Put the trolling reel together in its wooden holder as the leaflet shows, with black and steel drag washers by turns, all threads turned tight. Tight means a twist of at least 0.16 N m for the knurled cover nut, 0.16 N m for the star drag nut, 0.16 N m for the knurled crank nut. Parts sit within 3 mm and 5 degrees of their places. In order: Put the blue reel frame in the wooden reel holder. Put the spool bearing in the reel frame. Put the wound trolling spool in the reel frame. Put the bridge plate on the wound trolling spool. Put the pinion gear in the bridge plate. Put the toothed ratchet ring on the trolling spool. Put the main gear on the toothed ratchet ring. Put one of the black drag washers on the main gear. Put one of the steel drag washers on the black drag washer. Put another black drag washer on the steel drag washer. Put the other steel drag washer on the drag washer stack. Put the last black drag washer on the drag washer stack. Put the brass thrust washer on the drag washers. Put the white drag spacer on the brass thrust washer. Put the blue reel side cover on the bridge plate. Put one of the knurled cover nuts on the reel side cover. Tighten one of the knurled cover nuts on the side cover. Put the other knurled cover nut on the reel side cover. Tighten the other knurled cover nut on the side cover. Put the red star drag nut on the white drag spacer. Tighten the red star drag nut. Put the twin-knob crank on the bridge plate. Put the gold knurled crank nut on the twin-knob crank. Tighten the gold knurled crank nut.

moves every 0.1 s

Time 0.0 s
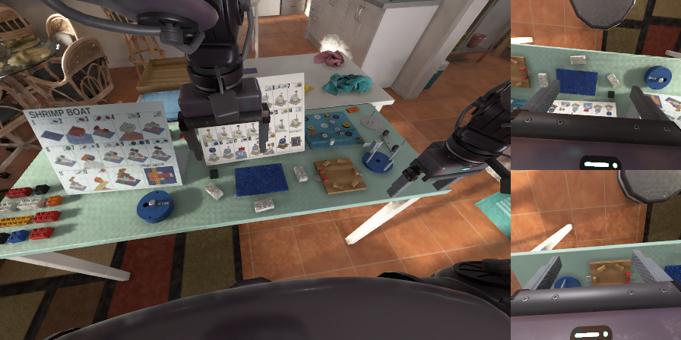C553 R595597306501600500401501485110e611510236 L487565309500600499401500485110e424481250

R499500498 L499501497
hold
R497500500 L498501500500498499500
L499501500500496498500
L499501500499494497500
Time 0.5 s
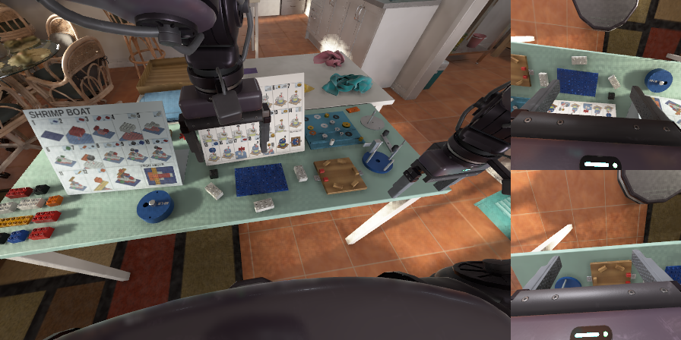C553 R595597306501600500401501485110e611510236 L487565309502600499402502481110e422482251

L499501500499492496500
L499501501499489495500
L500501501498486494500
L500501502497484493500
L499501503496482493500
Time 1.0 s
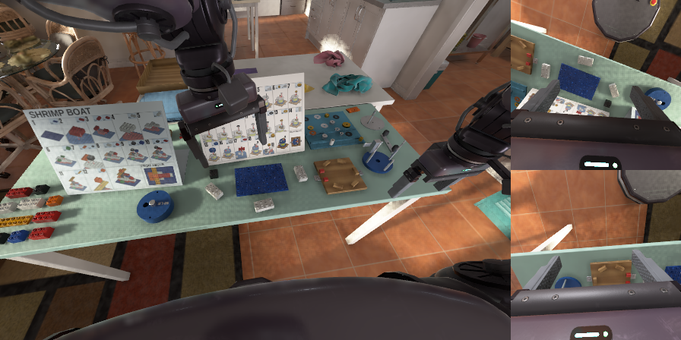C553 R595597306501600500401501485110e611510236 L488565310514599497410511457110e415486255

L498501503495479492500
L497501505494476491500
L496502506493473491500
L494502508491471491500e491520524
L492502508489469490500
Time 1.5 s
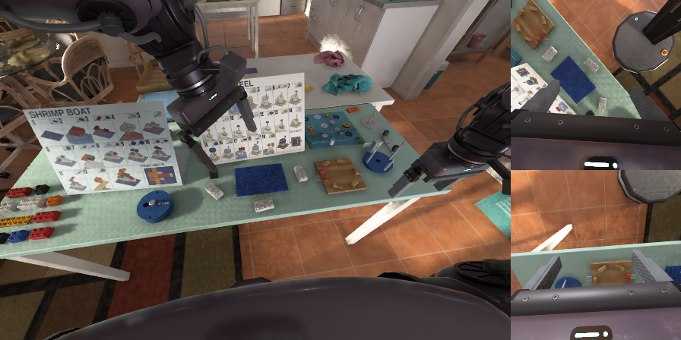C553 R595597306501600500401501485110e611510236 L487566314532594494445514418110e401496262

L489504510488467490500
L485505512486465490500
L482507513484463491500e487528517
L478509514482461491500e486531516
L474512515480459491500e485531511
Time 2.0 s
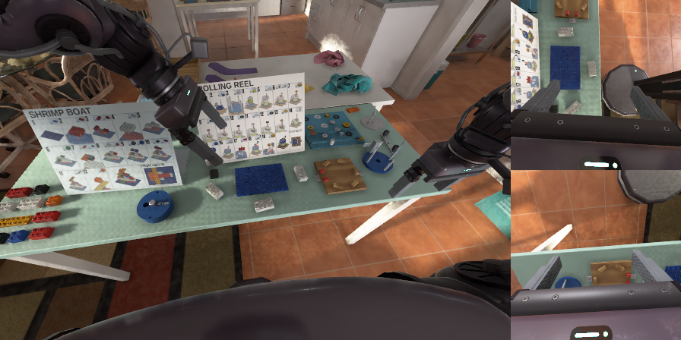C553 R595597306501600500401501485110e611510236 L479570321552585497513489401110e385514264

L470515515478458491500e486531507
L466518514476457491500e486532503
L462521513475456492500e486531499
L458525511473455493500e487530496
L454529508472454493500e489528492
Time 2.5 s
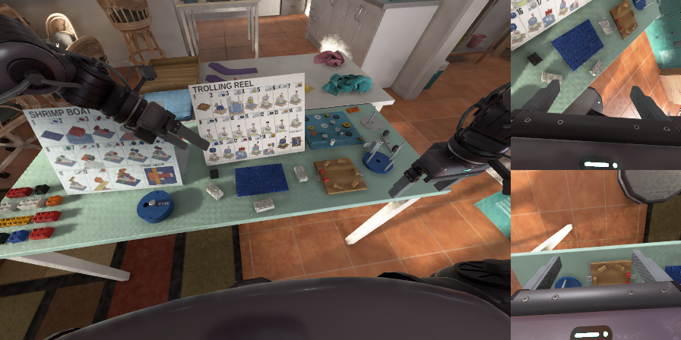C553 R595597306501600500401501485110e611510236 L459581329563577508572445458110e372534257

L450532505472454494500e488526487
L447534500472454494500e491525484
L445536495471454494500e492521481
L443538490471454495500e493518479
L442538485472455497500e494513478
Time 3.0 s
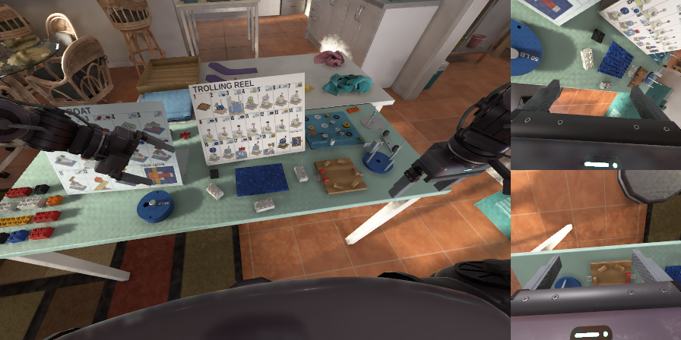C553 R595597306501600500401501485110e611510236 L430600327559578521559441556110e364548240

L441538479473455498500e496511476
L442536475474455498500
L443534469475456499500
L444530466477458500500
L446528463478459501500
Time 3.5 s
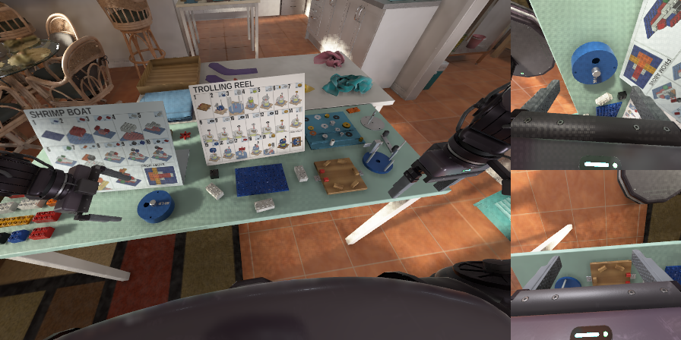C553 R595597306501600500401501485110e612510236 L402616313543587524496475597110e363551221

L448525460480461502500
L451520459482463503500
L454516458483465504500e505490478
L458512459485467505500e505485480
L462509460487469506500
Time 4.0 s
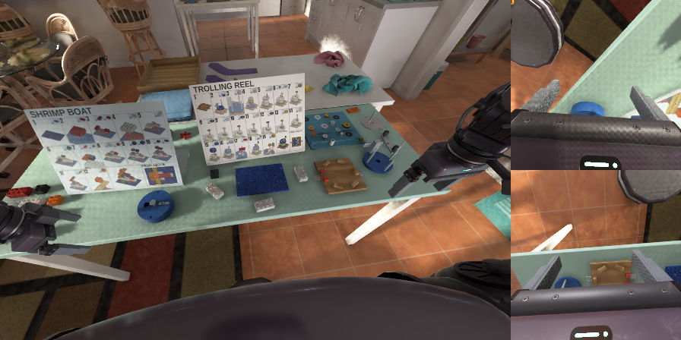C553 R595597306501600500401501485110e612510236 L374626288520597515428504570110e365546207

L465505463488472506500
L469502466490476506500e505489486
L473502469492479506500e506485488
L477501472493481505500
L481499476494484504500
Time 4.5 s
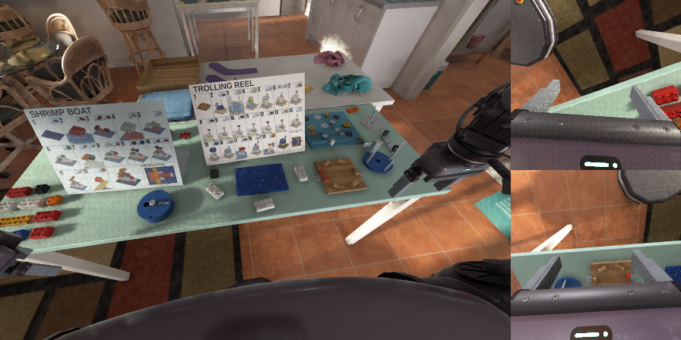C553 R595597306501600500401501485110e612510236 L359626271505600505406503533110e368539199

L484498481495487504500
L487499485496490503500e503493494
L491500489498493502500e504491495
L495501494499497501500
hold
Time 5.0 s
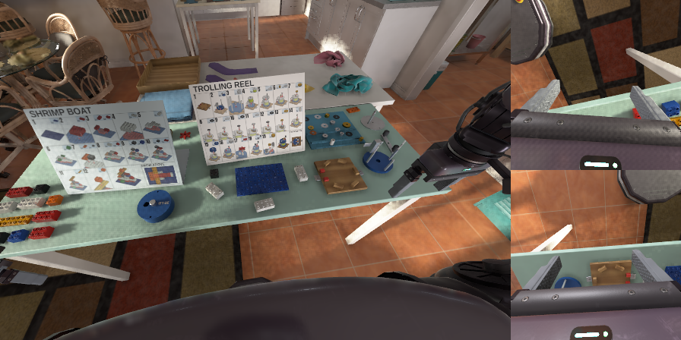C553 R595597306501600500401501485110e612510236 L354625265500600500402500519110e370536197

L499502500500500500500
L499502500
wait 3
L499503499
L498503499
hold
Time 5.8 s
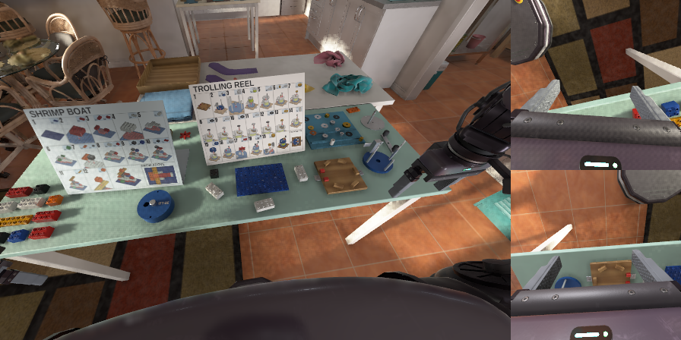C553 R595597307501600500401501485110e612510236 L354625265500600500402500519110e370536197

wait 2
R497499500 L499501500
R497496500e501496501 L499498500e501496498
R498491500e501492500 L499494500e501491498
R498487499e501488500 L499489499e501485498
R497483499e501484500 L499485499e501482498
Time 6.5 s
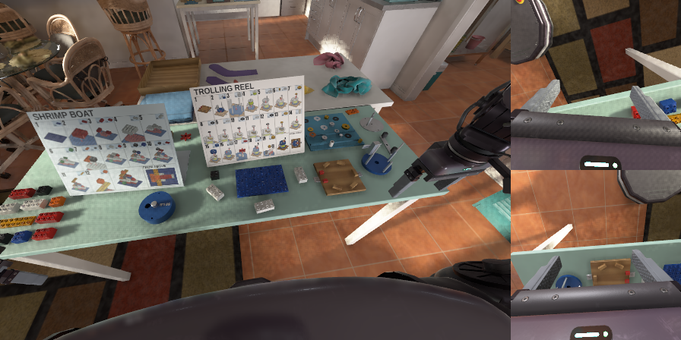C553 R595597306501600500401501485110e611509236 L354625265500600500402500519110e370536197

R497479500e501481500 L499481500e501479498
R497476500e500480500 L499478500e501478497
R497476500e500480499 L499477499e502478497
R497478499e501482500 L499480499e501480497
R497479499e501482500 L499481500e501480498
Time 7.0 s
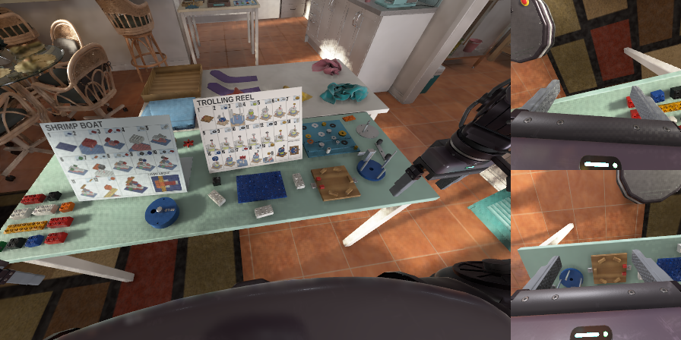C553 R595595306501600500401501485110e611509236 L354624265500600500402500519110e370536197

R497481500e501482501 L499483500e501480498
R497481500e501482501 L499483500e501480498
R497481500e501482500 L499483500e501479498
R497481500e501482500 L499483500e501480498
R497482499e501482501 L499483499e501480498
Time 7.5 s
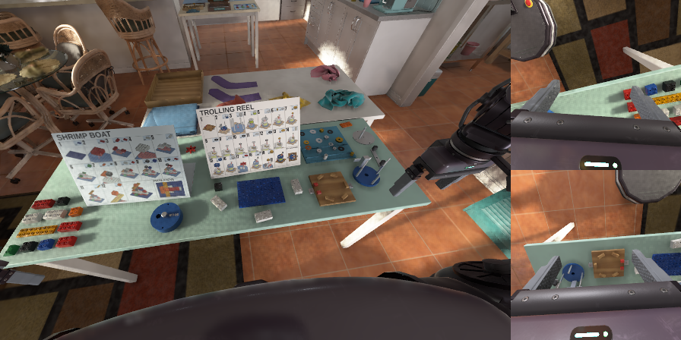C553 R595595307501600500401501485110e611509236 L354624265500600500402500519110e369536197

R497480499e501482500 L499482500e501479498
R497480500e501482500 L499482500e501480498
R497481500e501482500 L499483499e501481498
R497481500e501482501 L498483500e501480498
R497481499e501482500 L498483500e501480498
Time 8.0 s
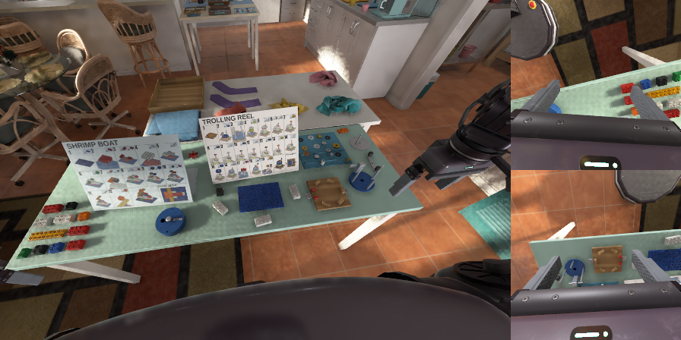C553 R595595306501600500401501485110e610509236 L354624265500600500402500519110e369536197

R497480499e501482500 L499482500e501480498
R497480500e501482500 L499482499e501479498
R497481500e501482501 L499483499e501480498
R497481500e501482501 L499483500e501480498
R496481500e501482500 L499482500e501480498
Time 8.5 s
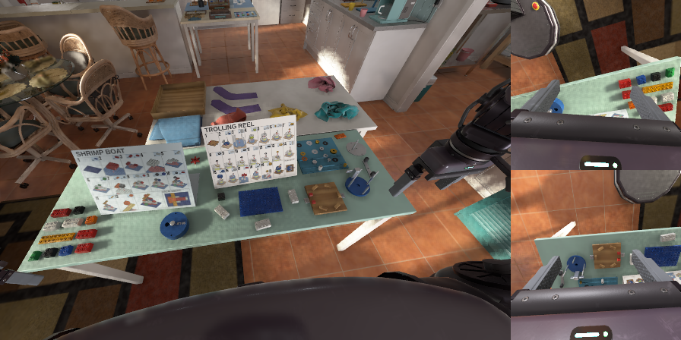C553 R595595306501600500401501485110e610509236 L353624265500600500402500519110e369536197

R496481500e501482500 L499483500e501480498
R497481499e501482500 L499483500e501480498
R497480499e501482500 L499483500e501480498
R497481499e501482500 L499483499e501480498
R496480500e501481501 L498482499e501480498
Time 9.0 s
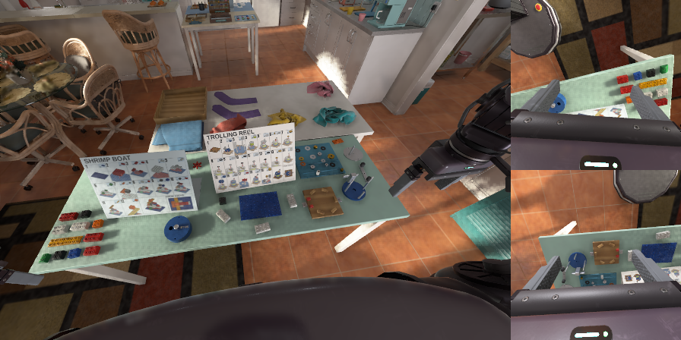C553 R595595306501600500401501485110e610509236 L353624265500600500402500519110e369536197

R496480500e501481501 L498482500e501479498
R497482500e501482501 L499484500e501479499
R497486500e502484501 L499488500e501481499
R497490500e502488501 L499492500e500485499
R496495499e502494501 L499497500
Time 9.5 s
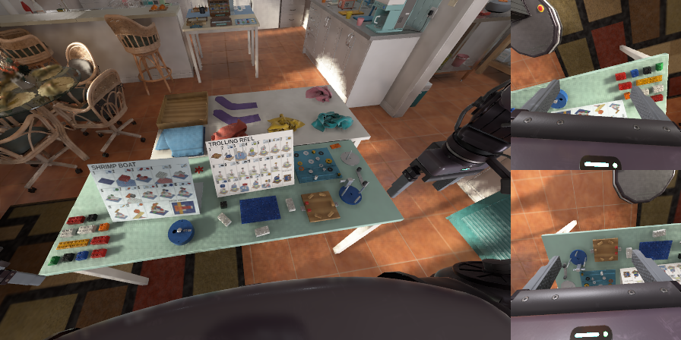C553 R594597306501600500401501485110e610510236 L353626265500600500402500519110e368536197

R496498499
hold
hold
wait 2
R497501500
R497505501500498500500
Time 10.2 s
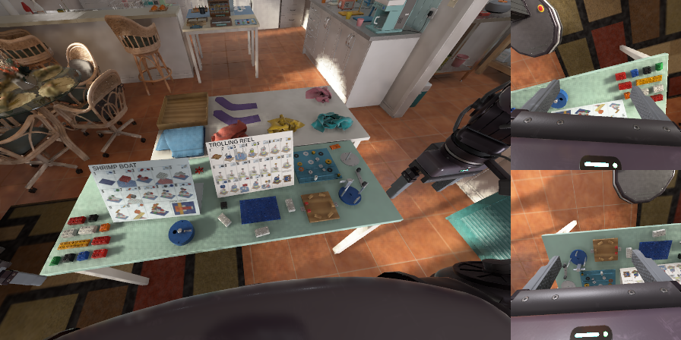C553 R594597306501600500401501485110e611510236 L353626265500600500402500519110e368536197

R496513503500494500500e506509506
R496522505501490501500e509516510
R494532506500487501500e513522513 L499501500
R492541506500484501500e514527517
R489549505500480500500e515532518
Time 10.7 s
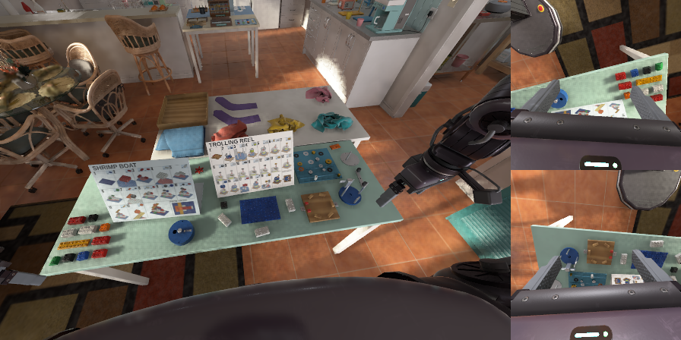C553 R593611309499600500406500465110e616519243 L353626265500600500402500519110e368536197

R485555503501478500500e513536519
R479560499501477500500e511541518
R474561496500475500500e508543519
R470561492500474500500e504540518
R467559487500475500500e502538514
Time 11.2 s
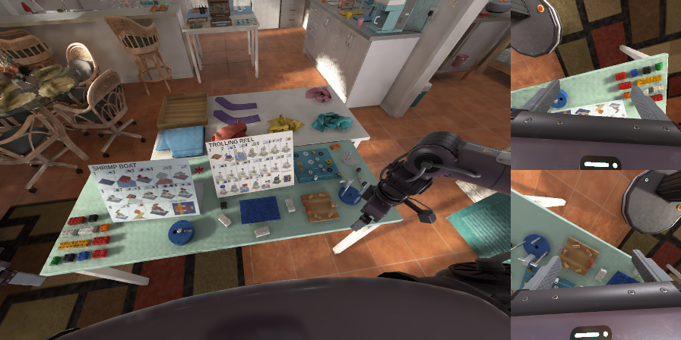C553 R583644308499600500432499427110e621545255 L353626264500600500402500519110e368536197

R465554483500476499500
R464547482500478499500
R466541480500480499500
R469533481500483500500
R474525484500487500500
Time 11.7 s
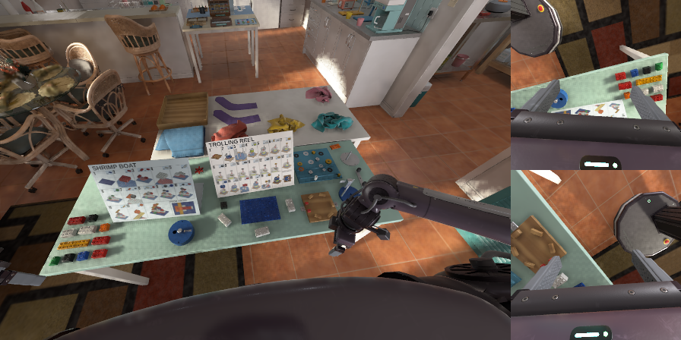C553 R566668299499600500466500406110e618569261 L353626264500600500402500519110e368536197

R480517488500490499500
R487510492500494500500
R493504495
hold
hold
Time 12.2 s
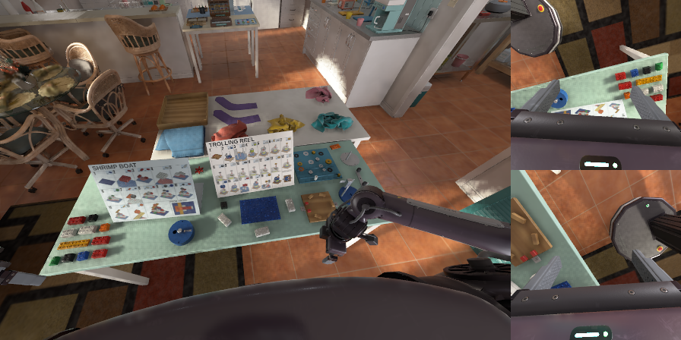C553 R561673296499600500476500403110e616574262 L353626265500600500402500519110e368536197

hold
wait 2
R496501498e504486499
hold
hold
R497500498
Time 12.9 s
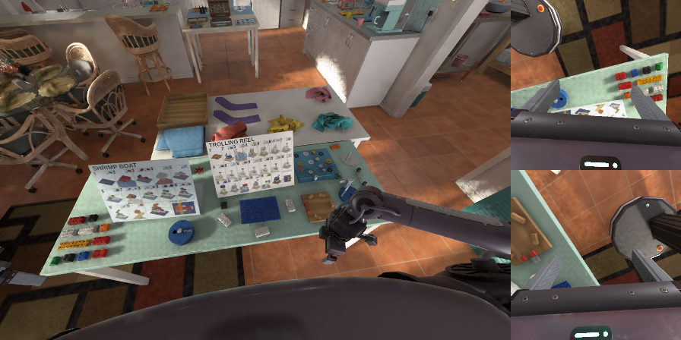C553 R560673296499600500476500403110e616574263 L353626265500600500402500519110e368536197

hold
hold
B500496502
B501490506
B503483511
B504476515
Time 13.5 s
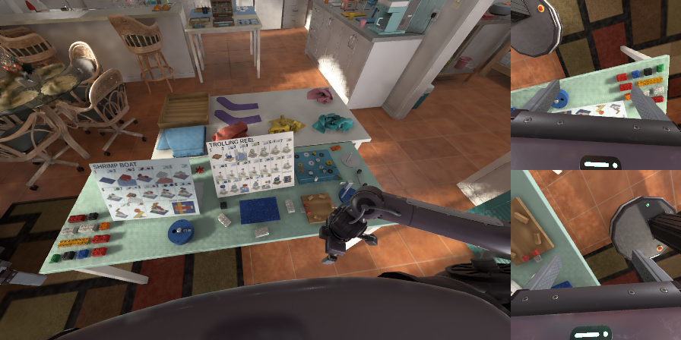C553 R561673296500600500476500403110e619574264 L354626265500600500402500519110e371536197

B505470518
B506464522
B507458526
B507453529
B508449531
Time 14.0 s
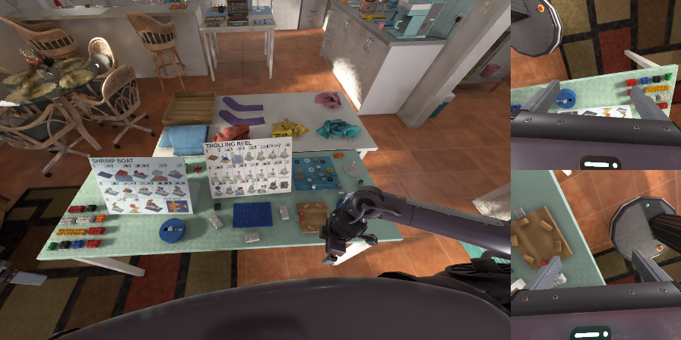C553 R561673296499600500476500403110e617573264 L354626265500600500402500519110e369536198

B509446534
R502503505499500500500 B510443537
B511441538
B511438537
R508500496 B511436538
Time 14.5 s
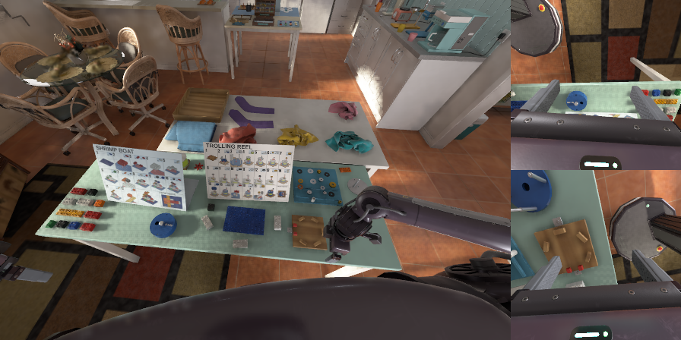C553 R568673296500600499476500403110e627570262 L361626266500600500402500519110e378535196

B510436538
B510438538
B510441537
R497500502 B510443536
B509446534
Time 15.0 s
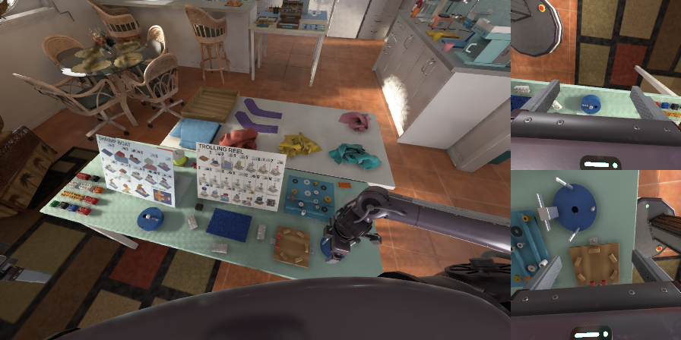C553 R567673297500600500476500403110e625570263 L360626266500600500402500519110e376535198

B509449532
B508453529
B507458526
B505465522
B504471518
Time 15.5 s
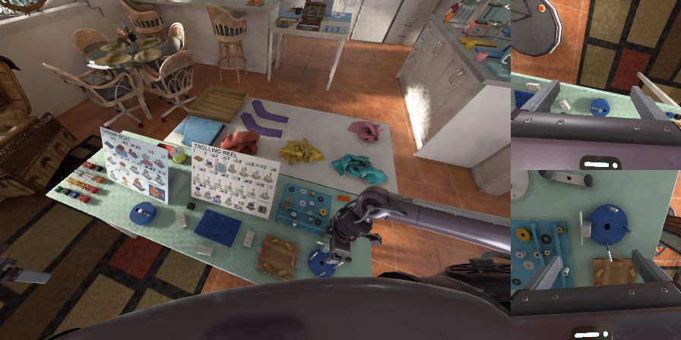C553 R566673297499600500476500403110e624570263 L360625266500600500402500519110e375535197

B504477514
B503483511
B501490506
L499500498
hold
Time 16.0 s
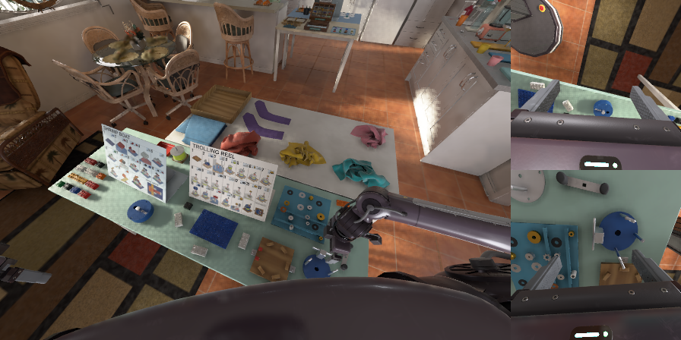C553 R567673296499600500476500403110e624570262 L360626266500600500402500519110e375535197

hold
hold
hold
hold
hold
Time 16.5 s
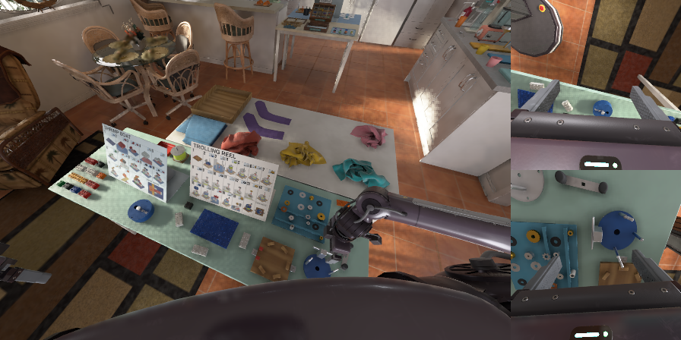C553 R567673297500600500476500403110e625570263 L360626266500600500402500519110e376535197

hold
hold
R503502496500508500460
R506506494500515500460
R506508495500511500460
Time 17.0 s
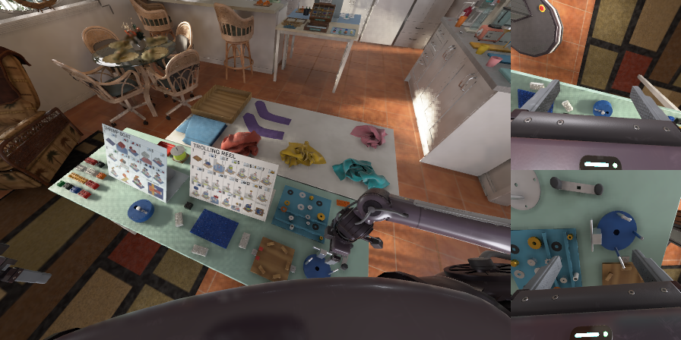C553 R568674296500600500465500406110e626569262 L360626266500600500402500519110e377535197

R503508498
R501505499500501500460
R500502499501500500460
R500500499501500500469
R501499499500500500500
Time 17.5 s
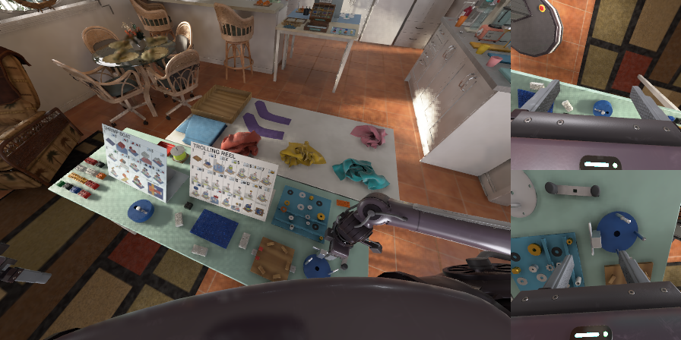C553 R569677295500600501462500408070e625570262 L360626266500600500402500519110e376535197

R501499499
hold
hold
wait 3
R502499500
R503499500
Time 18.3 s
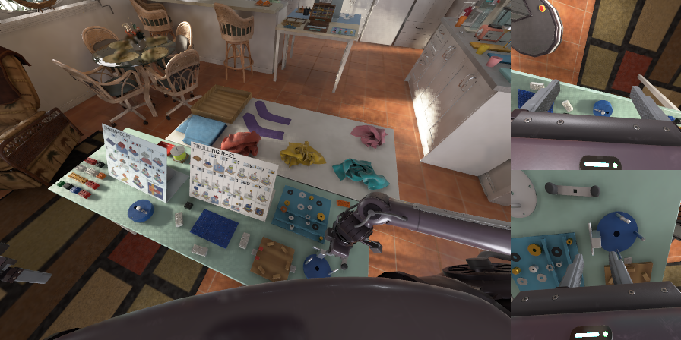C553 R569676295500600500462500408039e625570262 L360626266500600500402500519110e376535197

hold
hold
R501502499
R500512498
R499522498
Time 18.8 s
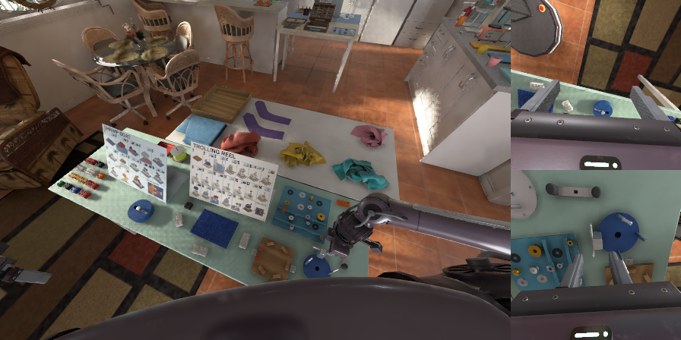C553 R569679295500600500462500408039e625571262 L360626266500600500402500519110e376535197

R499525499
R500523499
R501522499
R501521500
R501521499
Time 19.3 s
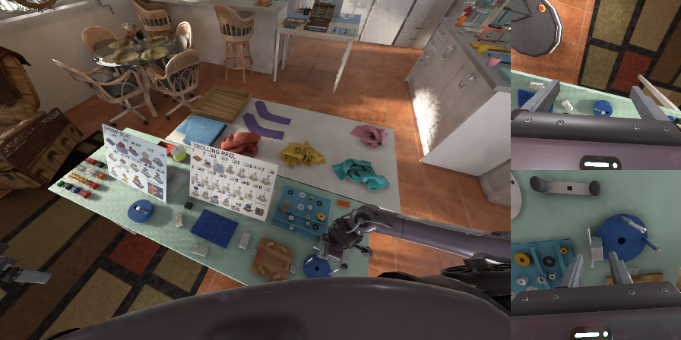C553 R569692295500600500462500408039e622579262 L360626266500600500402500519110e376535197

R501521499
R501520499
R500517499
R500510499
hold
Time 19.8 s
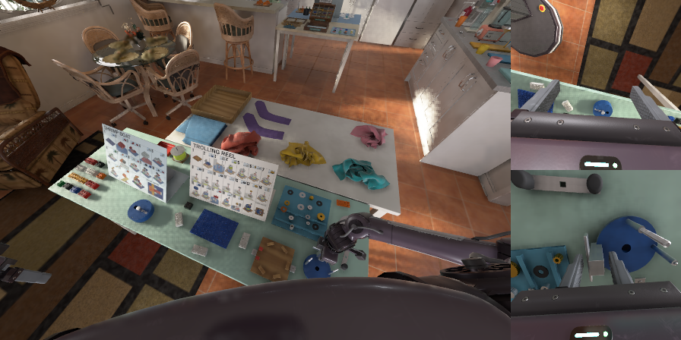C553 R569701295500600500462500407039e619585262 L360626266500600500402500519110e376535197

hold
R501500499500500500477
hold
hold
hold
hold
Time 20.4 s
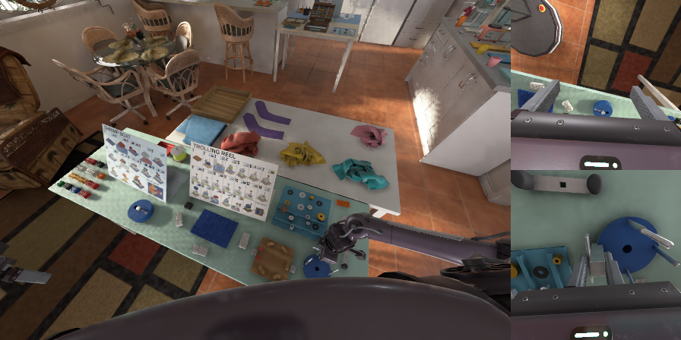C553 R569701295500600500462500408025e619585262 L360626266500600500402500519110e376535197

hold
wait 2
R500493500
R500485500
R501476499
R499469499500498500500
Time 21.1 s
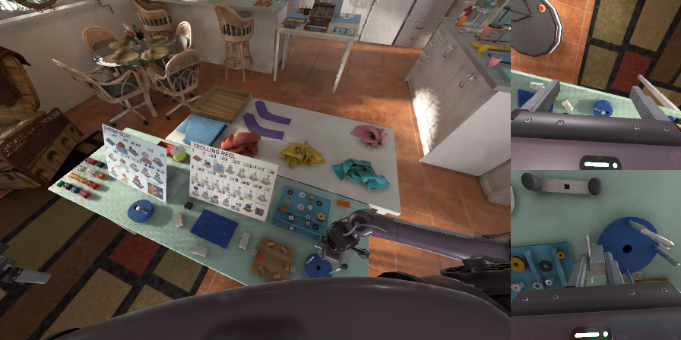C553 R569694295500600500462501407025e621581262 L360626266500600500402500519110e376535197

R491464500500487500500
R480463499499476500500
R462468499499468501500
R447476500500464501500
R438484501500462500500e466539530
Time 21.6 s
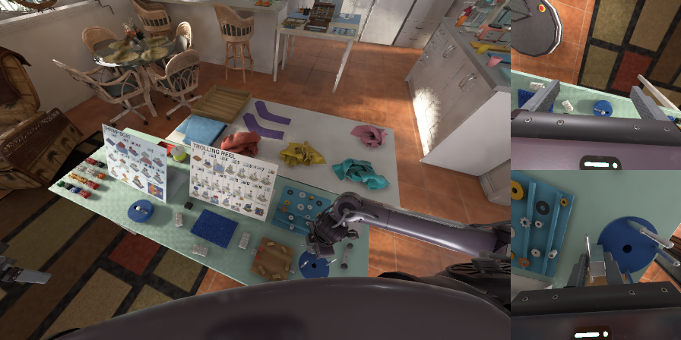C553 R553679295500600500508500400025e618584267 L360626266500600500402500519110e376535198

R435490500500462500500e457534542
R434495500500462500500e451522552
R436499500500462500500e445509557
R439504500499462500500e441499555
R446511500499464500500e442493546
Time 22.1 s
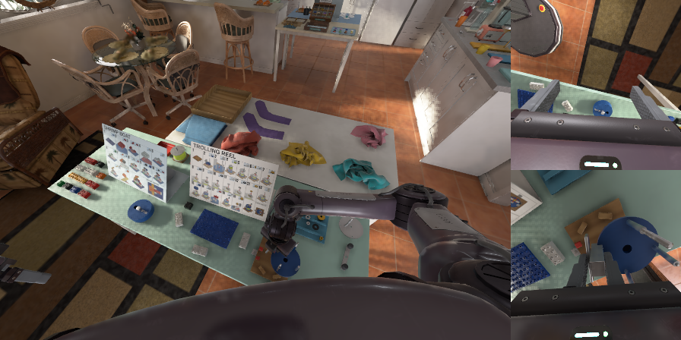C553 R515678295500600500577500436025e591593293 L360626266500600500402500519110e377535197

R462521500500469500500e455497527
R478527499500475500500e471504510
R491522498500486500500e485506501
R499512498e494504499
hold
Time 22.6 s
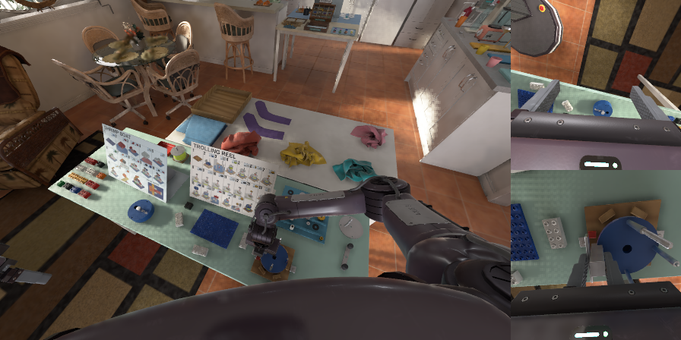C553 R506689296500600501593500463025e577594300 L361626265500600500402500519110e377535197

hold
R500499499
R500499499499500500500
R501499499
hold
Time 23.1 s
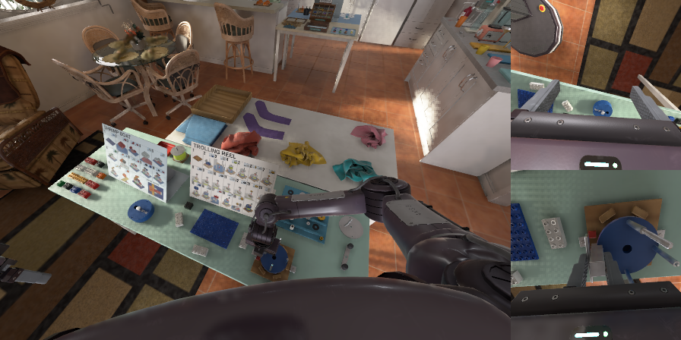C553 R506689296499600500593501462025e577594300 L361626266500600500402500519110e377535197

R502500499
R502508499500500499500
R502515499
R502514499
R502509500
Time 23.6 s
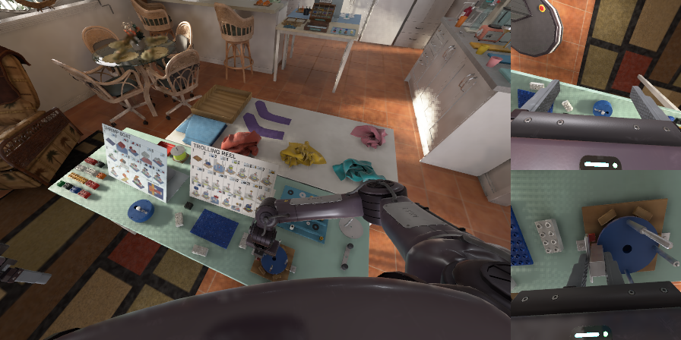C553 R507695296500600500593500462025e576596299 L360626266500600500402500519110e377535197

R502505499
R501502499
R501500499
hold
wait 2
R501502499
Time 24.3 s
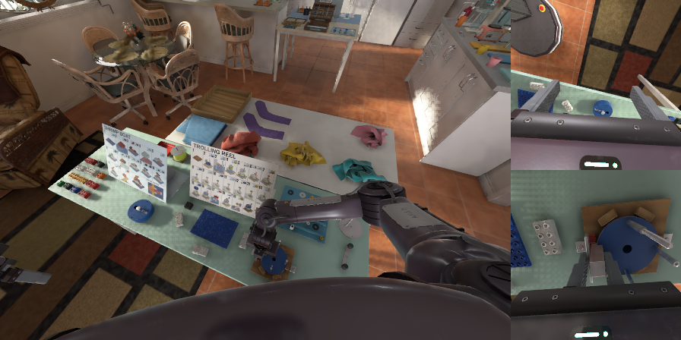C553 R506697296500600500593500462025e576597299 L360626266500600500402500519110e377535197

R502507500500500500511
hold
R501500499
hold
R501500499
